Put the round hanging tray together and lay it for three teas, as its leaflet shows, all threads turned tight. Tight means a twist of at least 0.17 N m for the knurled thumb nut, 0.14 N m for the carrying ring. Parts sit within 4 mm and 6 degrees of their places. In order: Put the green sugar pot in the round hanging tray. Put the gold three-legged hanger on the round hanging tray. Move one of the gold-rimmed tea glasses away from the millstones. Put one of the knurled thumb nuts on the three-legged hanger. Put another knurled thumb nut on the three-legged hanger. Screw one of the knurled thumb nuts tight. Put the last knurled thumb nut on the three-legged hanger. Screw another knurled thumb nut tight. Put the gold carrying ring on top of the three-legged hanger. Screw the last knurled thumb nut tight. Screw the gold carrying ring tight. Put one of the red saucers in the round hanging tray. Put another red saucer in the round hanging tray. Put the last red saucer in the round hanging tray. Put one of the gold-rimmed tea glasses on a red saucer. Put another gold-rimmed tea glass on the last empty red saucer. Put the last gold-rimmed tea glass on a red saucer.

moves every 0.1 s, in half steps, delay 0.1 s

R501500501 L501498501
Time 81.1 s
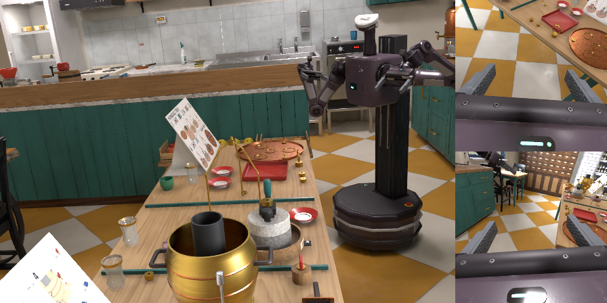C518 R612603851517507402404478482110e624665937 L664603724430550448440499580110e771609777

R501496501 L501496501
R500490503e500490500 L500490503e500490500
R502482504e503482500 L502480504e500482500
R503474503e503474500 L502472504e500474500
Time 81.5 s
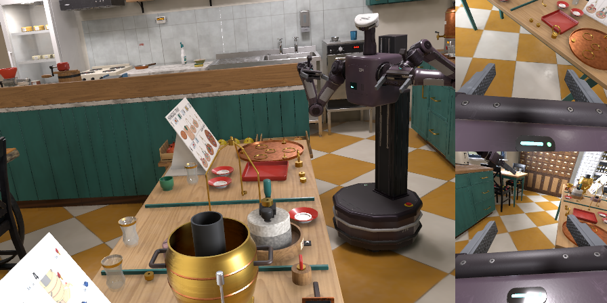C518 R612602851517507402404478482110e624664937 L664601724430550448440498580110e771608776

R503466503e500466500 L501464501e500464500
R501456501e497458500 L501456501e499458499
R500450503e494454500 L501450501e498454496
R500448503e492452500 L500446503e497452494
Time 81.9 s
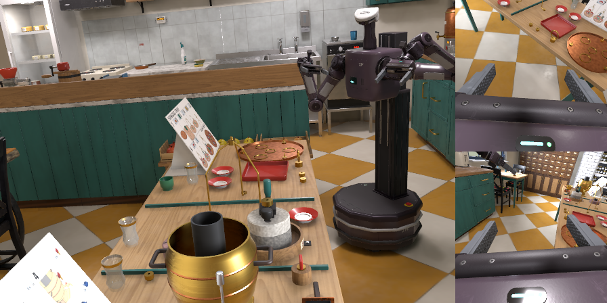C518 R612593851517507402404477482110e624656937 L664593724430550448440498580110e771600776

R500450503e493454502 L502450504e498454496
R501456501e497458500 L503456503e499458499
R503458503e500460500 L501458501e500460500
R503460503e503462500 L501460501e500460500
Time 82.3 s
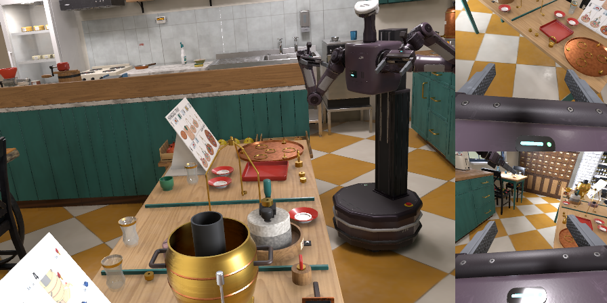C518 R612583851517507402404478482110e622646937 L664583724431550448440499580110e771590776

R500460503e503462500 L500458503e500460500
R500458503e500460500 L500456503e499458499
R501458501e500460500 L500458503e500460500
R501462501e503462500 L503460503e501460501
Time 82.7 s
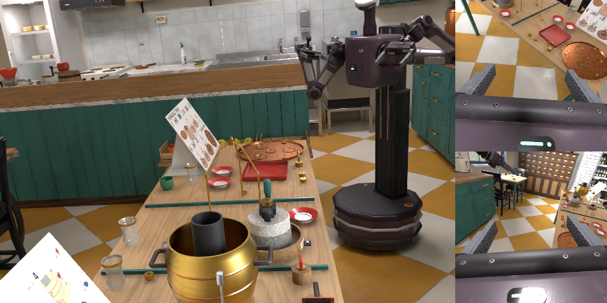C518 R612574851517507402404478482110e622637937 L664574724430550448440498580110e771581776

R503460503e500460500 L503458503e500460500
R502458504e500460500 L503458503e499460499
R500456503e499458499 L500456503e499458499
R500460503e503460500 L500458503e500458500
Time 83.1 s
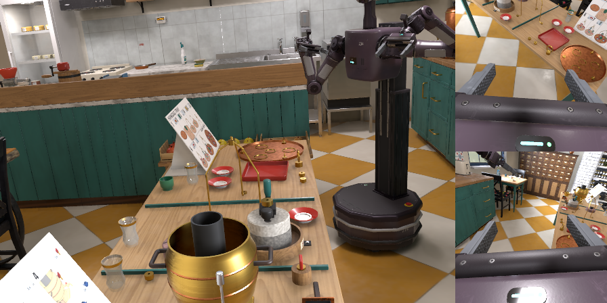C518 R612565851517507402404478482110e622628937 L664565724431550448440498580110e771572776

R503460503e503460500 L501458501e500458500
R503458503e500460500 L503456503e500460500
R503456503e497458500 L503456503e499460499
R500458503e500460500 L500458503e499460499
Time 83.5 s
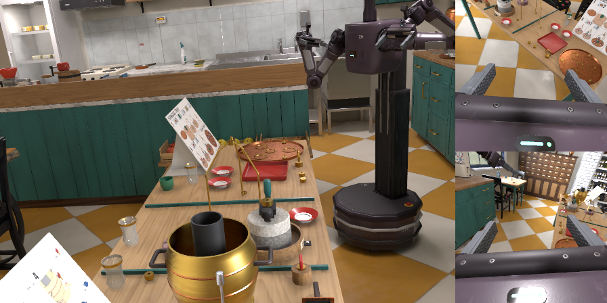C518 R612556851517507402404478482110e623619937 L664555724430550448440498580110e771563776

R500458503e500458500 L500458503e499458499
R501460501e503460500 L500460503e501458501
R503458503e503460500 L503458503e500458500
R502456504e500458500 L503454503e500456500
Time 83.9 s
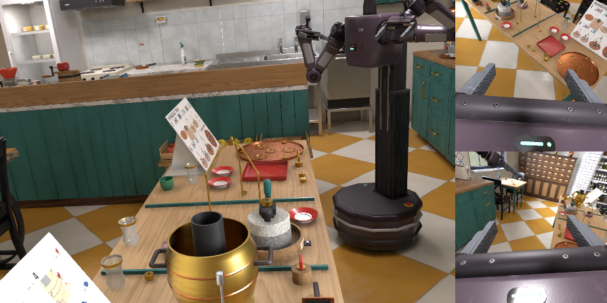C518 R612547851517507402404478482110e623610937 L664547724430550448440498580110e771554776

R502458504e500458500 L502456504e500458500
R500462503e503460500 L500460503e500460500
R501466501e508464500 L501466501e502462504
R503474503e511472500 L503474503e503470506
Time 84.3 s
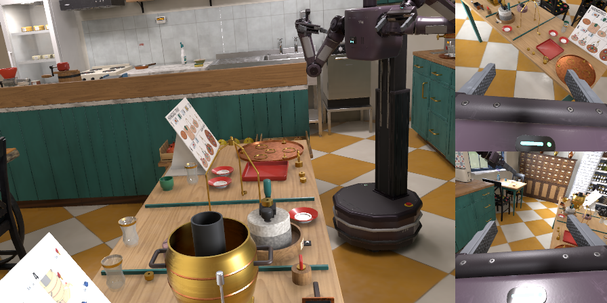C518 R612538851517507402404477482110e623601937 L664537724430550448440498580110e771545776

R503484503e507482501 L502482504e500482503
hold
R500496503
hold
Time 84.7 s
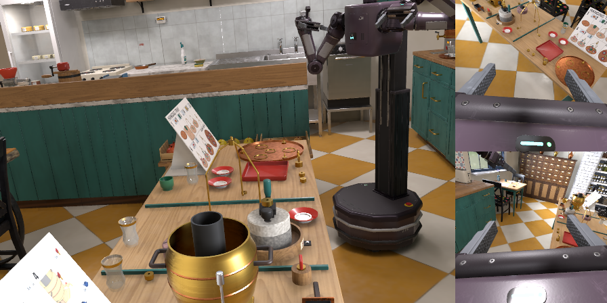C518 R612535851517507402404478482110e625596937 L664535724430550448440498580110e771540777

hold
hold
R500478489501494493460e471474520 L484508494501508496472
R496458472505488483460e440444535 L463520484504514490500
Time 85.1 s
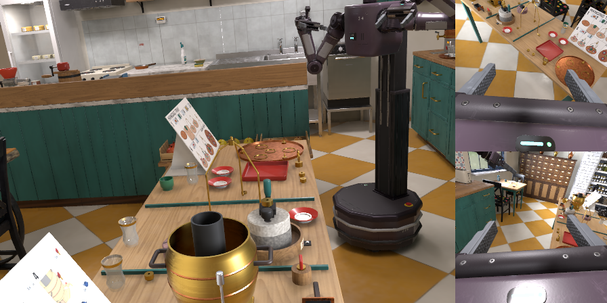C518 R612535851518507402404478481110e624596937 L663535724430550449440499580110e771540776

R490452449513488477460e412412536 L442538477505518486500
R489452435522488474500e400388522 L432552473506520484500
R493464428529494478500e402380494 L437560474508520486500
R500478424536500482460 L444562478507518487500
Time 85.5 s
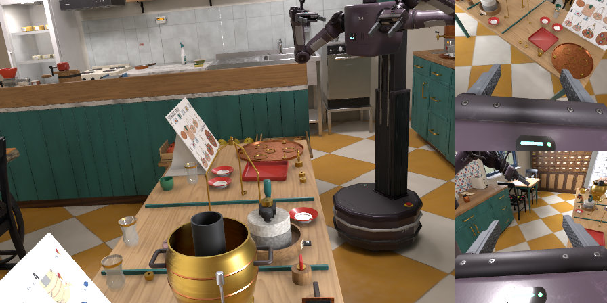C518 R610525838529516406405499470090e607578944 L650545718430560462452500588086e764535765

R501502422543512488465e424386441 L451566482505514488500
R494532424552524497500e440370447 L451572482505514491500
R481562441551532504500e462376470 L450578484505514491500
R467584464544538511500e481396488 L451584485505512491500
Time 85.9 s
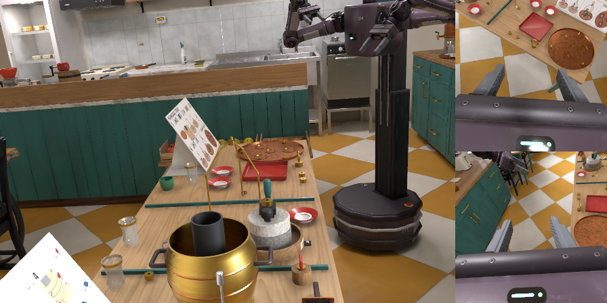C518 R608529821521546414402514484052e590552933 L638561713432568473463500593082e755532756

R461596492536538514500e493424502 L456586489504510493500
R465598511529534516500e502438513 L459586492504510496500
R475588521520528513500e506450517 L463588493503510497500
R487568523513520509500e505472515 L467590494501508499500
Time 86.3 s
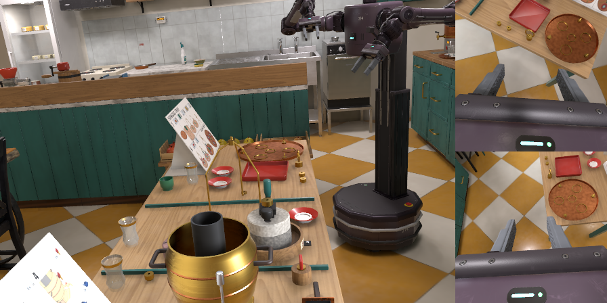C518 R600550818493568427401505513048e588534934 L628581710434573482471498596082e746532748

R494542519507512507500e503488506 L471592493501506499500
R499518510 L473594494499506499500
L474594495496504502500
L477592495496504504500
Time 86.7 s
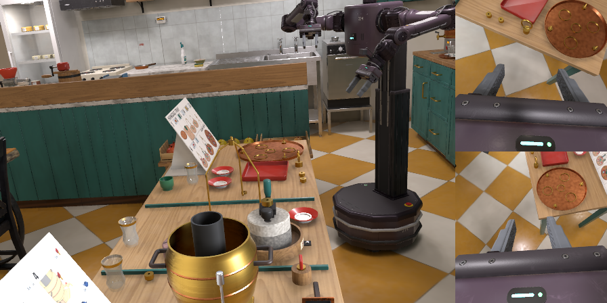C518 R598558821485571431402500521048e589530936 L621602708434574486476498597082e737534744

L483582495496502504500
L487566496495502506500
L493540499
L499514501
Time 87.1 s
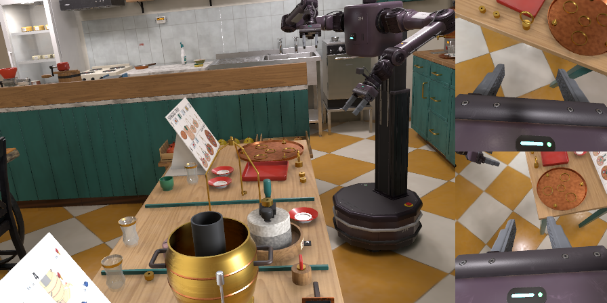C518 R598558821485571431402500521048e589530936 L617620706431571485479500598082e730537741

L502500504
hold
hold
hold
hold
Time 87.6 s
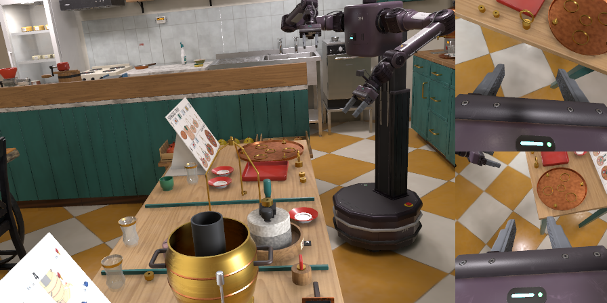C518 R599558821485571431402500521048e589530936 L617621706431571485479500598082e729538740

R502498504 L502494504
hold
hold
R502498504
L500498503
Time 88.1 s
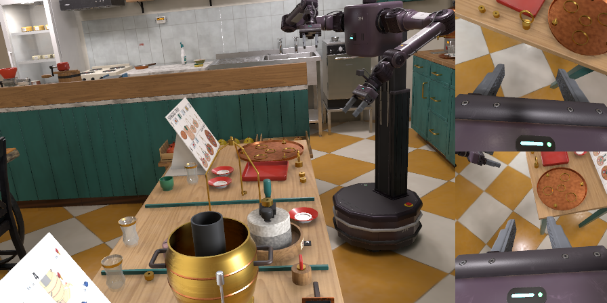C518 R599557821485571431402500521048e589530936 L617620707431571485478500598082e729537740

hold
B501502499
B502506496
B502510494
B503514492
B505517489
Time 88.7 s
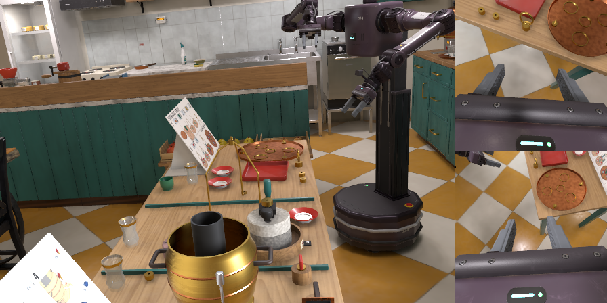C518 R598557820485570431402500522048e590530935 L615620705431571485480500598082e728537738

B506521486
B507524485
B508528483
B509531480
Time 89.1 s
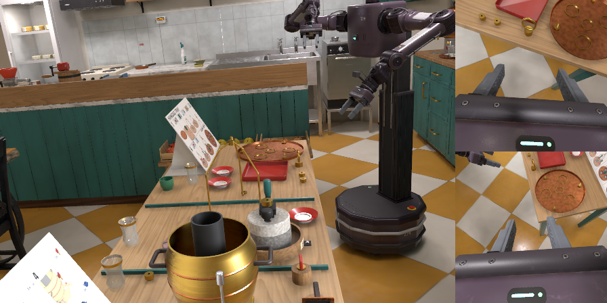C518 R598557815482571432403500526048e594530930 L610620699430571488483500599082e724537727

B510534478
B511537476
B512541474
B513544473
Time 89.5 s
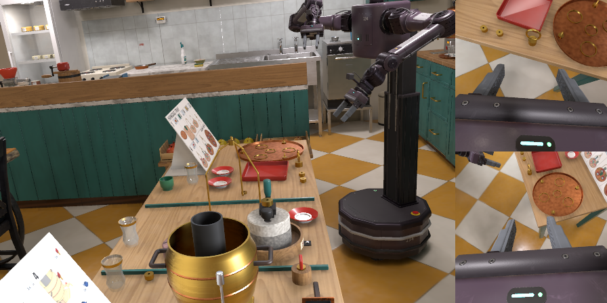C518 R596557806477571433405500532048e599530922 L601620690430571493490500599082e716537711

B514546471
B515548469
B516550468
B516552467
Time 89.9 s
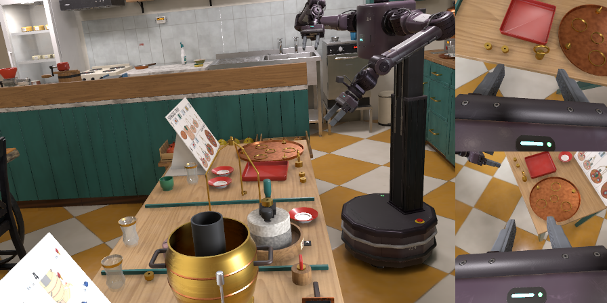C518 R593557794471571435408500540048e607530909 L587620679429571499499500600082e704537689

B516555465
B517557464
B518558463
B518559462
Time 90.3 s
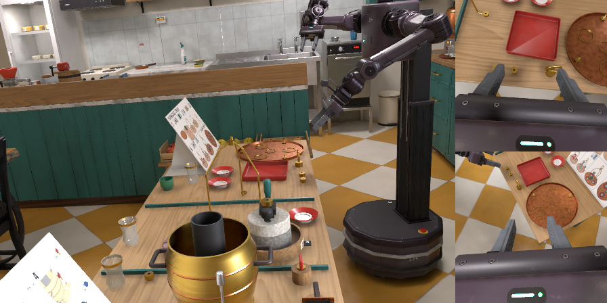C518 R588557781465571439413500550048e614530894 L569620667430571507510500600082e687537664

B519560461
B519561461
B519562461
B519562461
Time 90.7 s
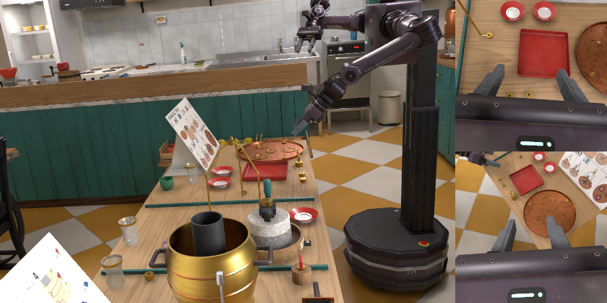C518 R580557767458571443420500560048e619530876 L548620656431571515521500598082e665538639

B520562460
B520562460
B519562461
B519561461
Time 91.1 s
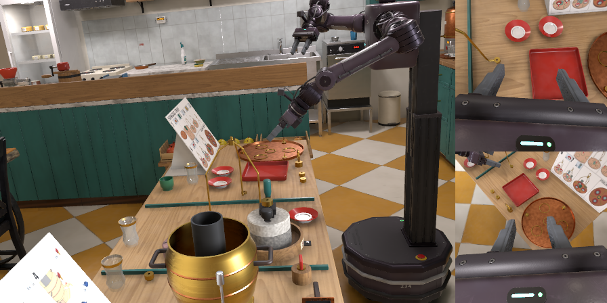C518 R571557754451571449428500569048e623530857 L526620647433571524533500594082e639537616

B519561461
B518560462
B518559463
B518557463
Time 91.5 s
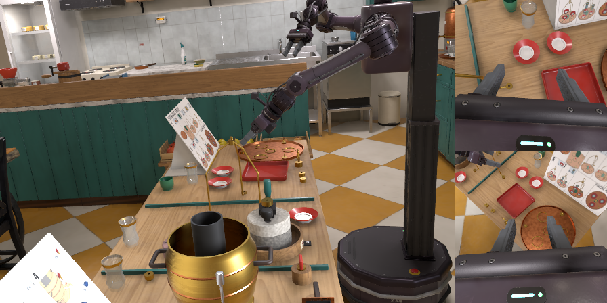C518 R560557742445571455437500577048e625530838 L502620641437571531544500590082e611537597

B517555464
B516553466
B516552467
B515550468
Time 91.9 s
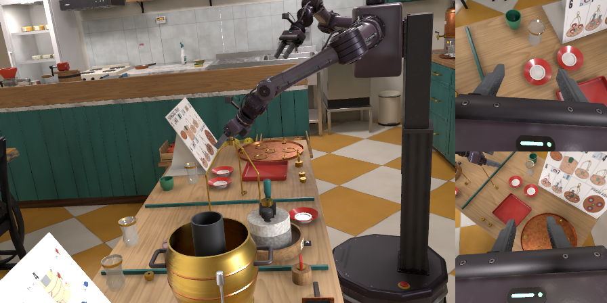C518 R549557732441571462446500584048e624530821 L481621638441571538554500584082e584537583

B514547470
B513545472
B513542473
B512539475
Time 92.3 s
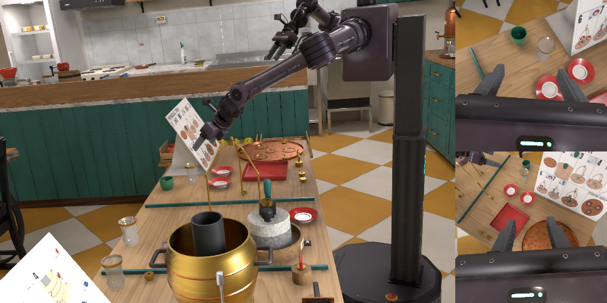C518 R539557725437571467454500589048e622530806 L462620638444571544562500579082e560537573

B510536477
B509533479
B509529481
B508526484
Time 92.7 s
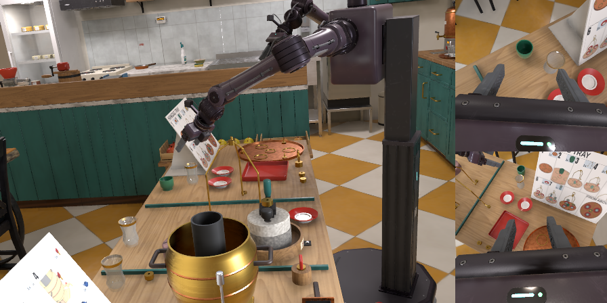C518 R530557720435571472460500592048e619530795 L448621639448571547567500574082e540537567

B506523486
B505519488
B504515490
B503512493
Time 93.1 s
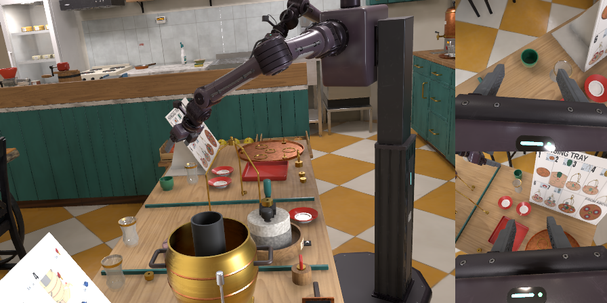C518 R525557717434571475464500593048e617530788 L438621640450571550570500571082e528537564

B502508495
B502504497
hold
hold
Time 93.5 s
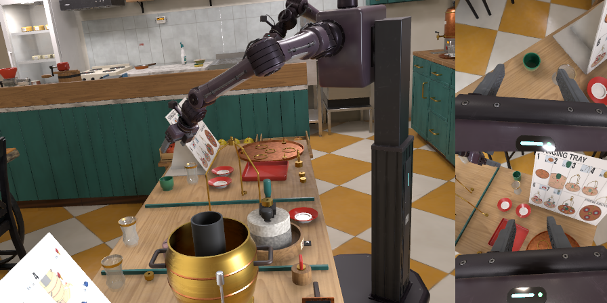C518 R523557716433571476466500594048e616530785 L435620640451571551572500570082e524537563

hold
hold
hold
hold
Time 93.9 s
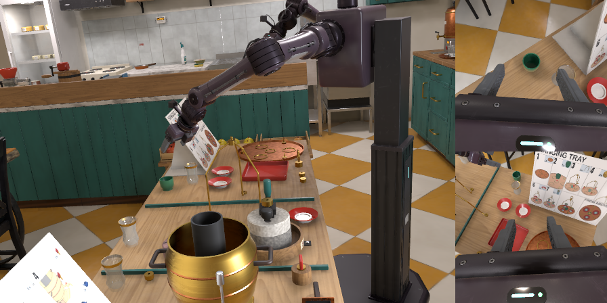C518 R523557716433571476466500594048e616530785 L435620641451571551572500570082e523537563

hold
hold
L500512506500502500500
L495528509500504500500
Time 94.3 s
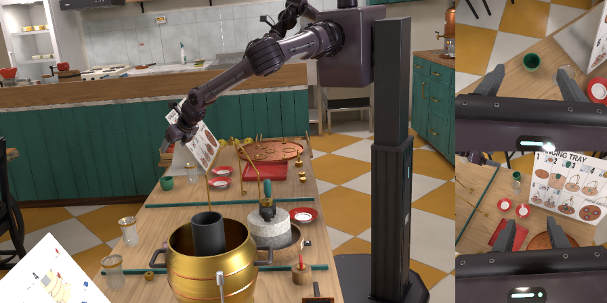C518 R523557716433571476466500594048e616530785 L435621641451571551572500570082e523537563

L486548512500506500500
L479562516500508500500
L475572518499508501500
L475574518500506503500
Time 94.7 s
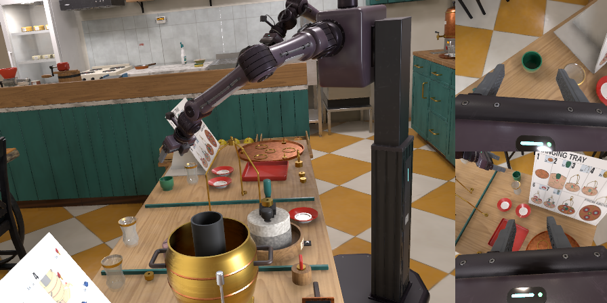C518 R523557716433571476466500594048e616530785 L431633644454571553575500566082e518542568

L481572523501504501500
L487564526500504500500
L492548523
L498532517500502500500
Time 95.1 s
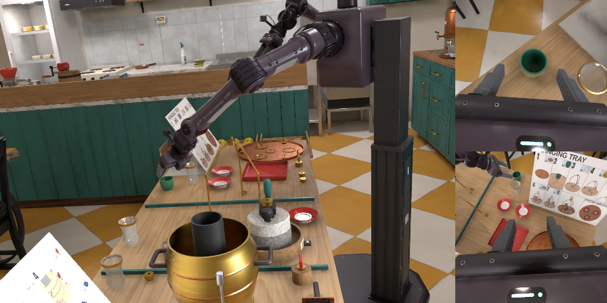C518 R523557716433571476466500594048e616530785 L427649649456571555578500563082e511551579

L500516508
hold
hold
hold
L498512511499500501500
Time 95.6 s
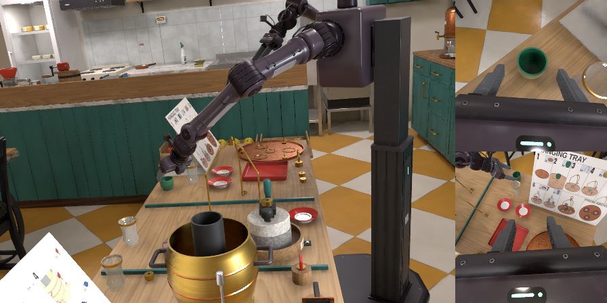C518 R523557716433571476466500594048e616530785 L426652650456571555578500562082e509555583

L491528522
L485536527
L480532528500498503500
L484526523
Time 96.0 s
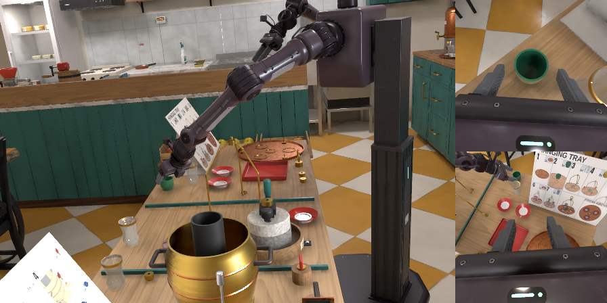C518 R523557716433571476466500594048e616530785 L424658654456571555578500562082e508559589

L489520517
L496508510500500500500
hold
hold
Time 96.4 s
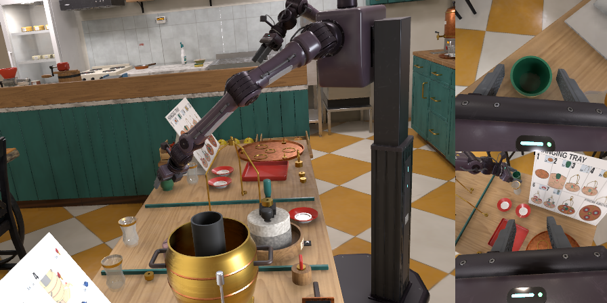C518 R523557716433571476466500594048e616530785 L421663658455571555578501563082e507564596

L503496500500500500466
hold
hold
hold
hold
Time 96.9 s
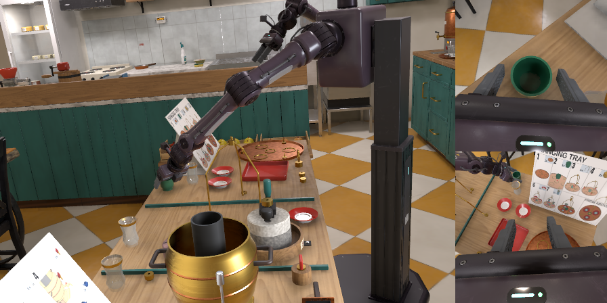C518 R523557716433571476466500594048e616530785 L421663658456571555578500563077e507564596

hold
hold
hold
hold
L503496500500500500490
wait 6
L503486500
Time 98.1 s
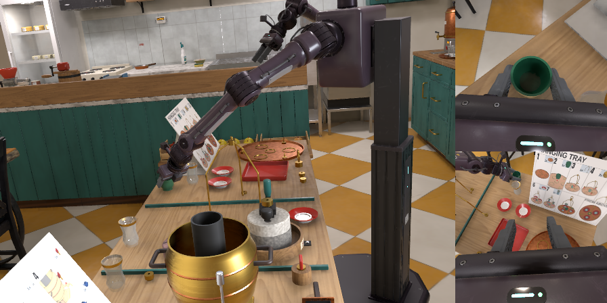C518 R523557716433571476466500594048e616530785 L421663658456571555578500563055e507564596

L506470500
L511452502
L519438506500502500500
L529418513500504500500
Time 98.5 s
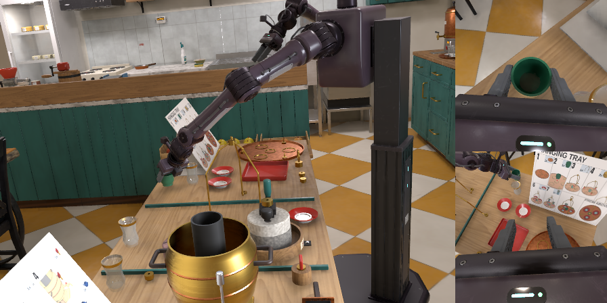C518 R523557716433571476466500594048e616530785 L422655659455571555578500563056e507560592

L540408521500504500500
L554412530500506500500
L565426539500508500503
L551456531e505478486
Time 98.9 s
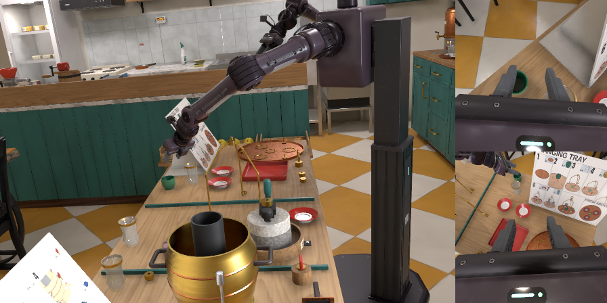C518 R523557716433571476466500594048e616530785 L431637664457570557580501560045e509550581

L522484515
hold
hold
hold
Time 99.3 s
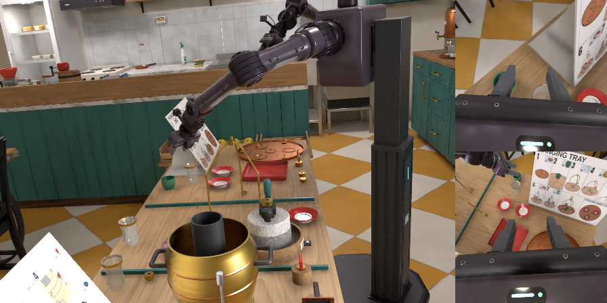C518 R523558716433571476466500594048e616529785 L435633667458571557581501559049e510546578

hold
L491506489500496500534
L476520475501494501500
L460534461503494500500
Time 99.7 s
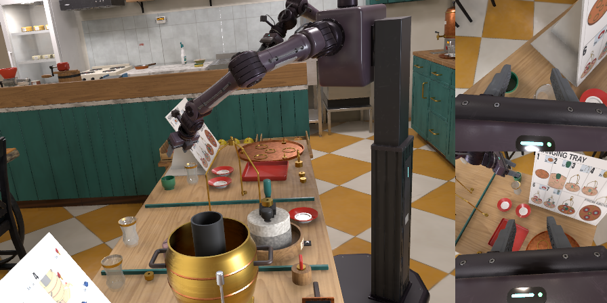C518 R523557716433571476466500594048e616529785 L434635665457570556580501560070e510547579

L453544448500494500500
L467552448
L488558457
L509550473500500500500
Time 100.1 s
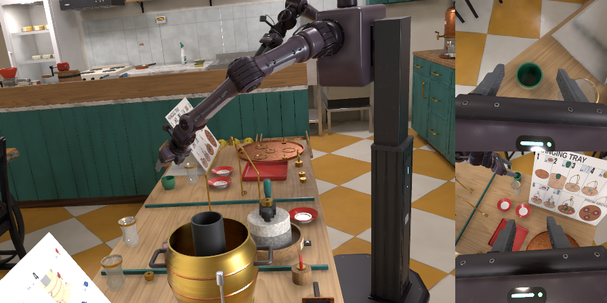C518 R523557716433571476466500594048e616529785 L425646654456570555578500562083e509551582

L524536489
L520518496
hold
L503498500
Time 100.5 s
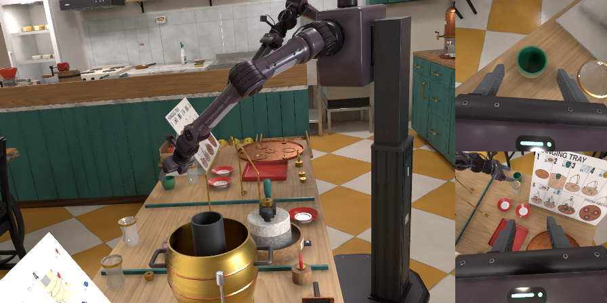C518 R523557716433571476466500594048e616529786 L428653652456570556578500562083e510555583

hold
L501500501
L495510512499500499500
L488524522
